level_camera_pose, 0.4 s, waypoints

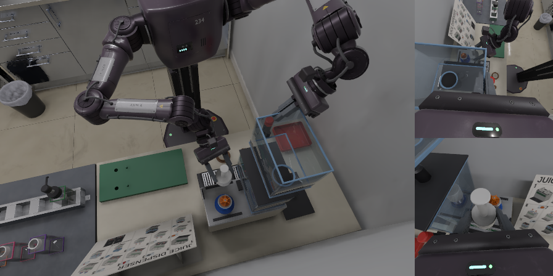R 36 766 264, 38 65 -65, -86 0 -51, 56. L 184 542 355, -60 79 -15, -24 0 97, 3. Base. Camera 1068, -2 88 47, 100 2 0
R509691316538565435414500449056 L546635339440579485476500597003 B500500500

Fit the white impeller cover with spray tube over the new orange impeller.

R510689299533565432410500456044 L546635339441579484476501597000
